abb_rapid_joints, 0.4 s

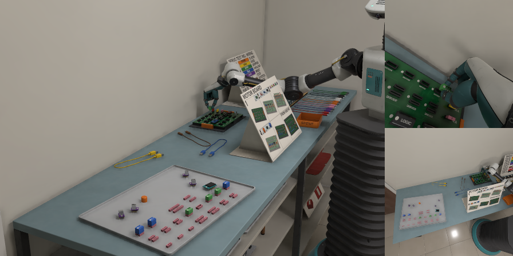R joints 34 52 68 23 -73 36, 493 -689 69, 2 -2 -100, 60 -80 3, 2, tips 16 35 124, 17 58 125, 7 45 62, -10 43 55, -22 42 50. Torso joints 280. Base. Camera 1550 1389 722, -40 -86 -31, -91 42 0
MoveAbsJ [34.2,52.2,68.2,23.2,-72.8,36.2], vmax, fine, tool0;
g_MoveTo 1.9;
Set_thumb [16.2,34.9,124.0];
Set_index [16.6,58.5,125.4];
Set_middle [6.6,45.1,62.2];
Set_ring [-10.1,43.3,55.5];
Set_little [-22.0,42.0,50.4];
Set_torso [280.3];
Set_base [0.0,0.0,0.0];

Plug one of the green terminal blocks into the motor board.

MoveAbsJ [34.7,50.8,65.8,22.2,-71.5,35.2], vmax, fine, tool0;
g_MoveTo 0.0;
Set_thumb [18.2,48.7,119.2];
Set_index [18.5,44.5,120.2];
Set_ring [-10.2,43.6,55.4];
Set_little [-21.6,42.0,50.3];
Set_base [-0.1,-0.1,0.0];
